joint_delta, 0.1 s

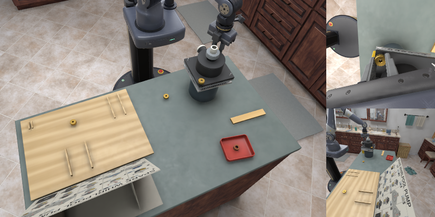R joints -28 29 92 0 59 -88, 435 196 1038, 0 0 -100, 90 44 0, 23. Torso joints 570. Base. Camera 1113 -318 1782, -51 21 -83, 33 94 3

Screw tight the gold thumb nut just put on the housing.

R500503500500498797477 B500500500
